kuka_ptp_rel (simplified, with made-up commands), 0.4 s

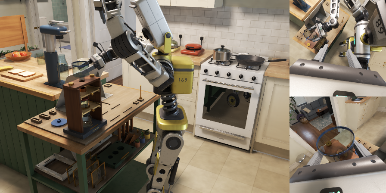R joints 112 35 -101 130 -142 65 89, 474 -16 378, 83 37 -41, 41 -91 0, 90. L joints 139 39 -74 77 151 -107 -23, 285 120 656, -7 -57 -82, -99 13 0, 60. Torso joints 481. Base. Camera 130 1378 804, 0 -92 -38, -100 0 1

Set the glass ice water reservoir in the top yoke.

R: PTP_REL {A1 -1.14, A2 0.14, A3 -0.46, A4 0.48, A5 -1.67, A6 0.26, A7 0.57}
R: GRIP(79.9)
